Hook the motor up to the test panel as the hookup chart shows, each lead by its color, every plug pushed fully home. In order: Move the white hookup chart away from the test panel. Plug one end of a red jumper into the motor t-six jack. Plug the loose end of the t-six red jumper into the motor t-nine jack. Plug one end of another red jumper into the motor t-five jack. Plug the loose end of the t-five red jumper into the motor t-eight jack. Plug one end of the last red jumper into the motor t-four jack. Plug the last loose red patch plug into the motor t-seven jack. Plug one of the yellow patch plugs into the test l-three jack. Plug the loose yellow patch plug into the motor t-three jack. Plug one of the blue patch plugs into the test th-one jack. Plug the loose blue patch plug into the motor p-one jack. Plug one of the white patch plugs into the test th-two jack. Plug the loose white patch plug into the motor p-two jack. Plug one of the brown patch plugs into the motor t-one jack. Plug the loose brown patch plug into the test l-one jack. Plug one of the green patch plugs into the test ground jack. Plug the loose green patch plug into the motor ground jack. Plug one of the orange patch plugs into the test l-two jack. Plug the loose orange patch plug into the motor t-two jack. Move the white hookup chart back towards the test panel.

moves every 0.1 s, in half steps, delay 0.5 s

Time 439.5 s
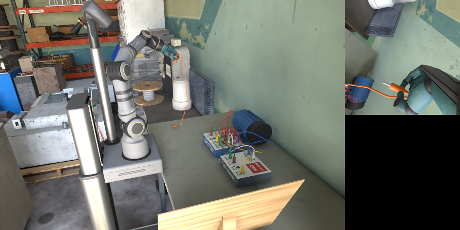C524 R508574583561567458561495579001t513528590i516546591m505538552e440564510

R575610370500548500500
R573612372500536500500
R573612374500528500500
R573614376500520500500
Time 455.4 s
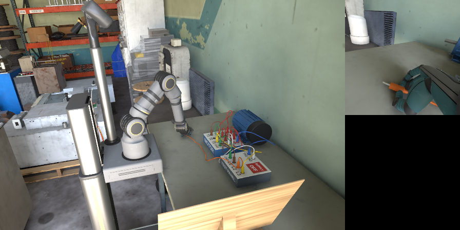C524 R512695593468582547583500555001t515528590i517547591m506537556e489585533

R561374483470494460500
R579368472457496448500
R590368457449502443500
R595376443441508441500t502513493i502487492
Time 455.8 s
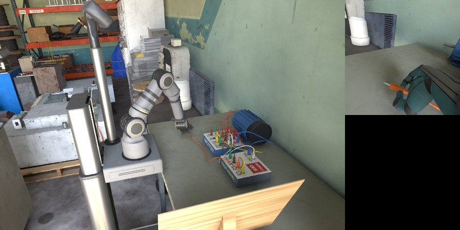C524 R514687593470584546583499556001t515528590i516547591m506537553e484579530

R594390429435516444500t503516491i503485490e429474478
R593406417431522446500t503518490i503484488
R589426409427528450500t503520488i504482486
R585446403425530454500t503521487i505481485
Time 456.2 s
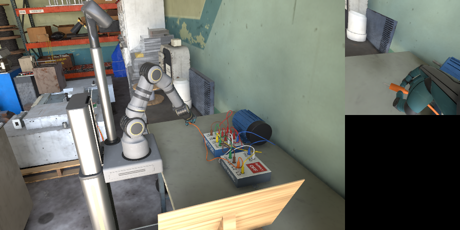C524 R524669589490595529580491559002t514528590i516547592m506538552e470570523

R581472403424532458500t503522486i505480484
R573496406422532464500
R561520416426530470500
R550542425435524476500
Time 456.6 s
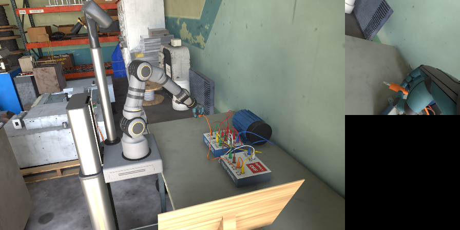C524 R539655576518598495582488556001t515528590i516546591m506538552e461566520

R537560440449518483500
R525572454465510490500
R516574467480506495500t503520487i504481485
R511570477t502516490i503484489
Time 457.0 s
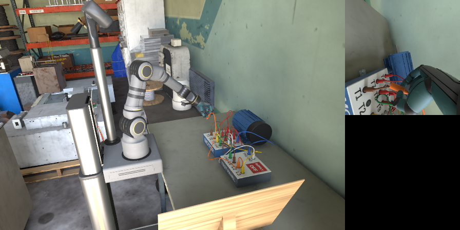C524 R550651561532583455588491546001t514528590i516546591m506538552e465568525

R505556486t502512494i503488493m500501499
R504542492t502511495i502489494
R502526496
Rm500500501
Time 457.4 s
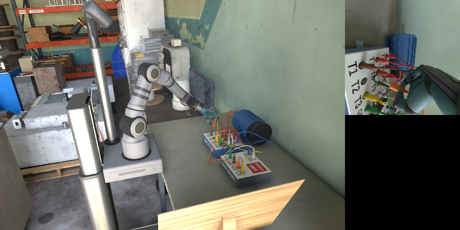C524 R555660553533568435591495540001t514528590i516546591m506538552e472574534

hold
hold
hold
R498506500
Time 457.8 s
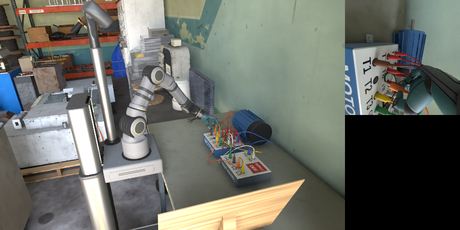C524 R556668551533567433591495540002t515528590i516546592m506539551e476577537

R496512502
hold
hold
hold
hold
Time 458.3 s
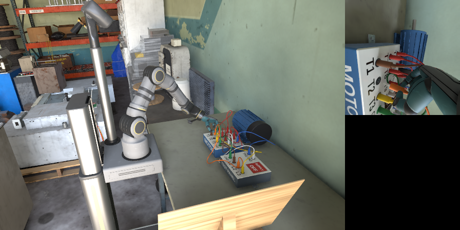C524 R556669551533567434591495540002t515527590i516546592m506538552e476578537

R500502500
R500504500
R500506500
R502508498
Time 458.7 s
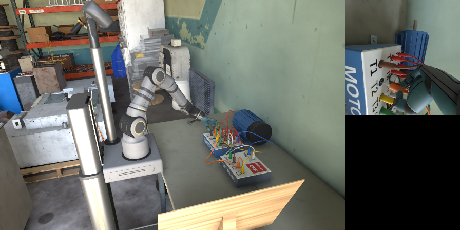C524 R555670551533567434591495540002t515527590i516546592m506538552e476578538

R502508498
R502508498
R498508502
R496510504
R494508508
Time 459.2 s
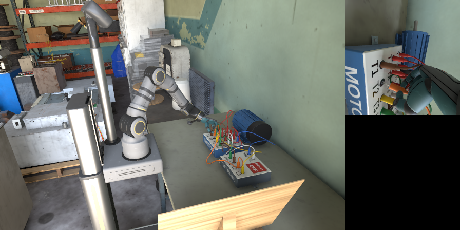C524 R555671552533567433591495540002t515527590i516546592m506538552e477579538

R494506508t502513494i503488493
Rt502516492i503486491
Rt503518490i504484489
R498502502t503520489i504482487
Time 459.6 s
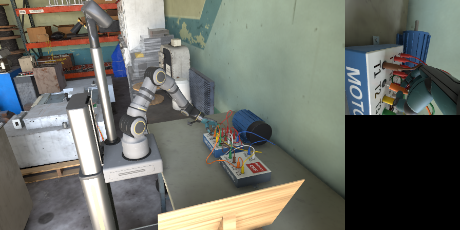C524 R555672552533567433591495540002t514527590i516546592m506538552e477579539

Rt504522487i505480485
Rt504523485i505479483
hold
hold
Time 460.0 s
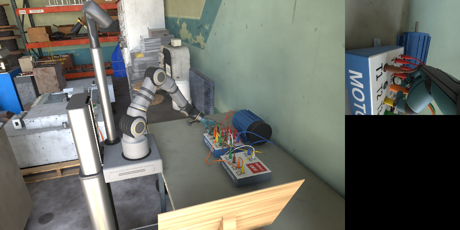C524 R555672553533567434592495540002t514528590i516546592m506538552e477580540

hold
R500504500
R500506498
R500510498
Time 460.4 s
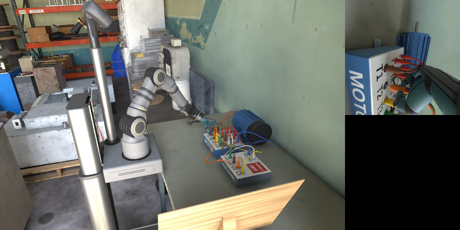C524 R554672553533567433592495540002t514528591i516546592m506538552e477580540

R500516498
R500524498e503512518
R500528498e505516520
R498530498
R498534498
R498534498
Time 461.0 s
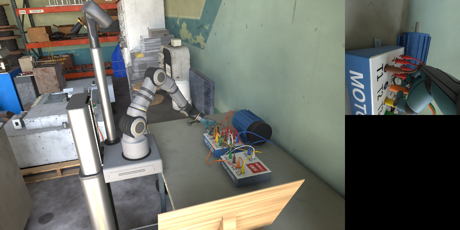C524 R554673553533567434592495540002t514528591i516547592m506538552e478580540

R498530496
hold
hold
R500516498
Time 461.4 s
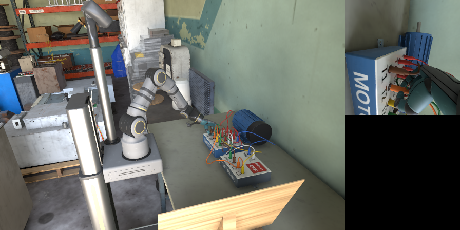C524 R554676553533567434592494540001t512529590i515547592m506538552e478582542

R502508498
R502506498
hold
hold
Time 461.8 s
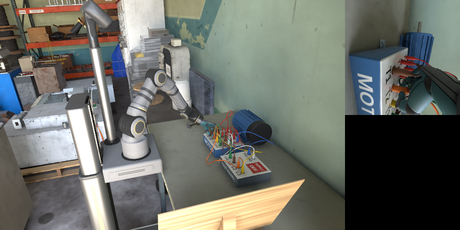C524 R554677553533567434592493540001t510529589i515547592m506538552e478582543

hold
R502504498t505517491i504482488
R502500498t501506498i501493497
Rt500499500i500501500
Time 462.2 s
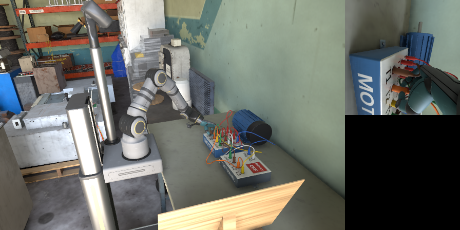C524 R554677553533567434592494540001t511529589i515547592m506538552e478582542

R502500498498500500500t500499500
Rt500498500i500502500
Rt500498500i500502500
R498498502t500494500i499507499m500499501
R494494508t501488500i498512499m500498505
R489478521t502485501i498516499m500498506
R486460531t501489501i499513499m500499507
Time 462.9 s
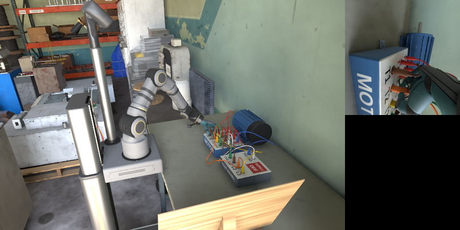C524 R554676553533567433592495540004t510527590i515549593m506538552e478582542

R490442543506498498500t501495500m500500505
R503434548514498497500t501499500m500500504
R529430552530498494500i499502500
R557430555544496492500
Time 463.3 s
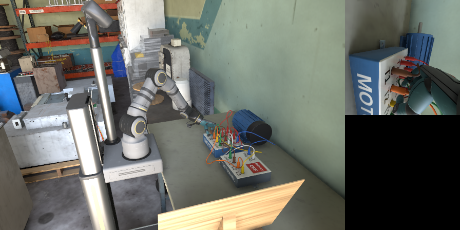C524 R554676554533567433592495540019t511516590i514560592m506537556e478582542

R587430555561492489500
R609426552573490486500
R619422541582488489500
R620414531586486493500i500499500
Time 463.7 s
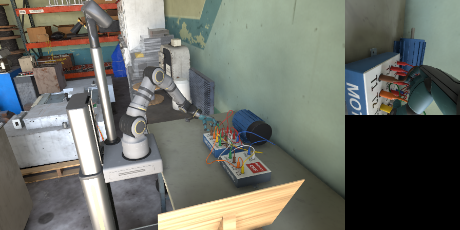C524 R553667561534570437591492540028t513511591i513567591m506536562e474578540

R617406509584484501500
R607402488581486507500
R588410465567490514500e511500483
R567420450555494519500e499506514
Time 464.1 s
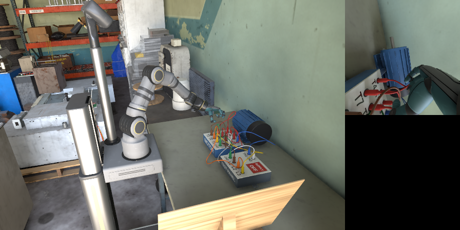C524 R568657571541584465588473538028t513511591i513568591m506536562e476577536

R551426445545496521500e497510524
R542426430540500526500e507510512
R536426396536506534500e518508493
R526430362531516544500
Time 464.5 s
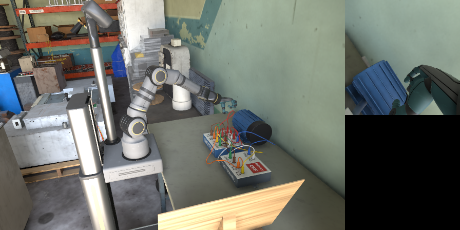C524 R584643572541591505587460529028t513511591i513568591m506536562e480576529

R515438337525526551500
R498448324517536553500
R486458319511544553500
R474462317507550552500
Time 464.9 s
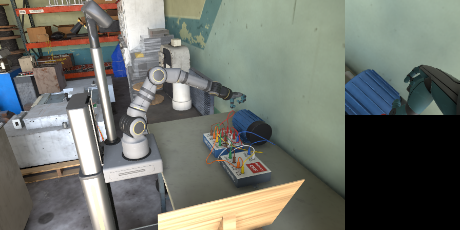C524 R591633563529592526591465521028t513511591i513567591m506536562e480578532

R466466320503554548500
R458466320499558546500e523510475
R450466325496562542500
R442466327494566540500
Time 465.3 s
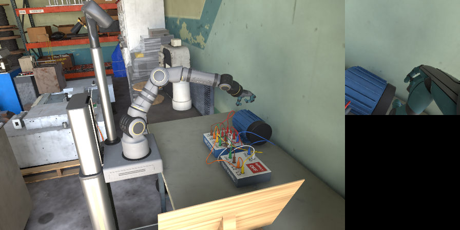C524 R592624539509594534599489504028t513511591i513567591m506536562e484578528

R436466331494570538500
R429462338492572537500
R423462342492574533500
R417460350490576531500
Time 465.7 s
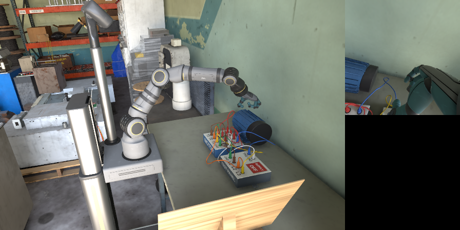C524 R586619512496594534596513475028t513511591i513567591m506536562e487579523

R414458357489576527500
R412458369489574525500
R415460383489570523500
R426464402491560519500e516512467
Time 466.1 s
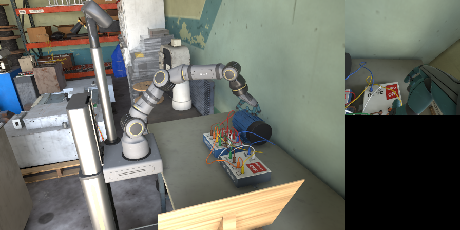C524 R575614487491594534577528442028t513511591i513567591m506536562e490580519

R442472425493548514500
R461482450497532510500
R478490473498518506500
hold
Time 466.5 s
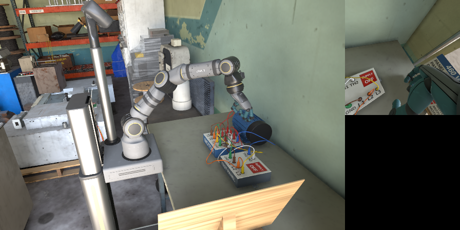C524 R562607466491594533545533417028t513511591i513567591m506536562e491581513

hold
hold
hold
Rt500499501i500501502m500500501
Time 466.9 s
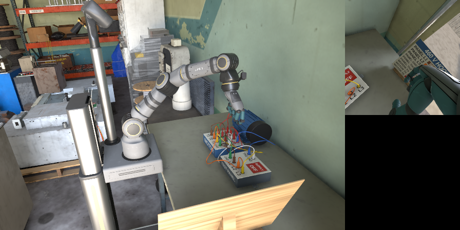C524 R555604457492594532524533409028t513511591i513567591m506536562e493582510

Rt501496506i500506508m499501510
Rt503489512i502514513m498508527
Rt500483512i503517511m498532540
Rt500483507i504513506m499551533
Rt500489502i504505501m500540518
Rt499494499i502502499m501525502
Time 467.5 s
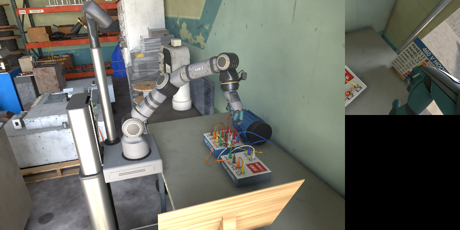C524 R554604456492594532522533408030t513510592i513569594m505536564e493582509

Rm500511499
hold
hold
B499498500
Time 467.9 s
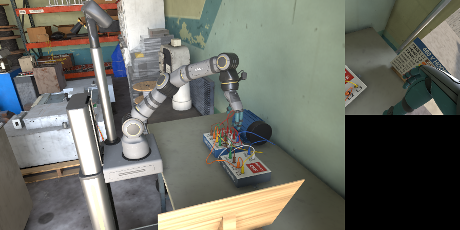C524 R554604456492594532522533408078t514492604i517587605m503578606e493582509

Rm500501500 B496491500
B492481500
B487470500
B483461500
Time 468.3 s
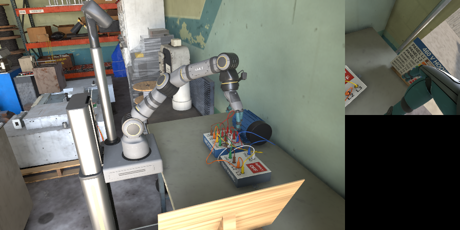C524 R554604456492594532523533408081t513489603i517585605m503589605e493582509

B480452500
B477445500
B475440500
B473436500
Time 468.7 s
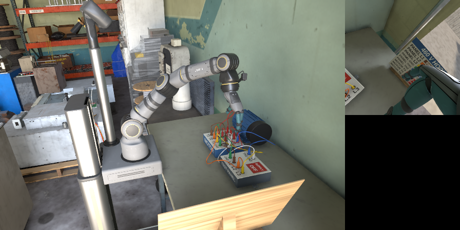C524 R553604450492595532522533408081t513489603i517585605m503590605e492582502

B472434499
B471434499
R500500498 B472435500
B474439500
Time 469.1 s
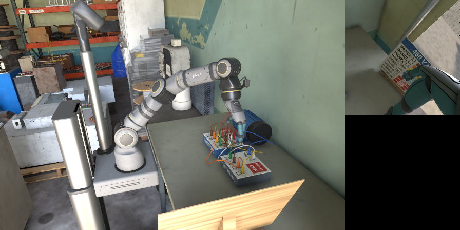C524 R549604426492594532522533408081t513489603i517585605m503590605e488582479

B477444500
B479451500
B482459500
B486468500
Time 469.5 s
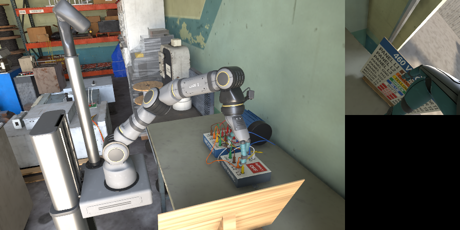C524 R544604397492594532522533408081t513489603i517585605m503590605e483582450

B491478500
B496489500
hold
hold
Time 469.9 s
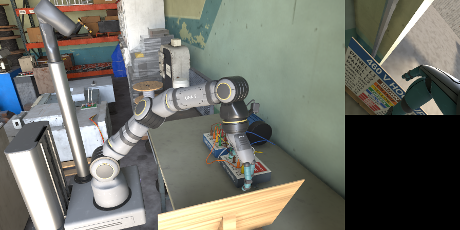C524 R540604375492594532522533408081t513489603i517585605m503590605e479582428

hold
hold
hold
hold
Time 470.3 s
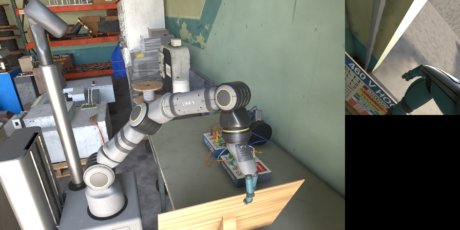C524 R539604369492594532522533408081t513489603i517585605m503590605e478582422

R502506498t500504501i501498500m500496500
R504516496t500509501i501493500m500491500
R506528496t500512501i500491500m500488500
R506538498t500514501m500488500
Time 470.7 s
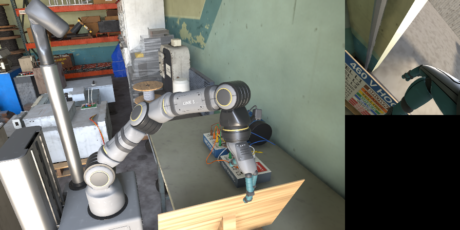C524 R539604369492594532522533408081t513489603i517585605m503590605e478582422

R504540502t500512500i500493499m500488500
R500536504t500505500i500501500m500496500
R500524506t500511500i500494500m500497500
Rt500502500i500499500m500498500
Rt500503500m500495500
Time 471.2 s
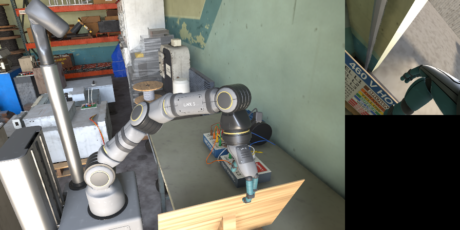C524 R539607369492594532522533408064t513501605i518576606m504578605e478583423

Ri500497500
hold
hold
R498508500t500508499i500497499m500497499
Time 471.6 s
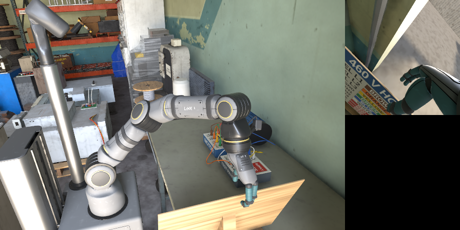C524 R539611369492594532522533408050t513510605i518572606m504573605e478582426

R496518504t500501500i500499500m500498500
R494532508t500504500i500495500m500495500
R495542512t500503500i500495500m500495500
R495548514i500495500m500495500
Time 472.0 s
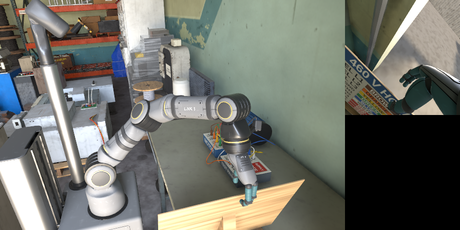C524 R539612370492594532522533408045t513511605i517569606m504568605e477582426

R495548514t500504500i500494500m500495500
R497542512i500497500m500499500
R499532510t501516497i500489498m500495499
R498520506t499501500i500498500m500499500
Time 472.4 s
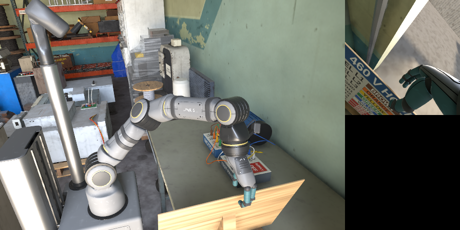C524 R539615371492594532522533408037t513515605i517565606m504564605e477582429

Rt500507499i500494499m500497500
Rt499494501i500504501m500501501
hold
Rm500501500
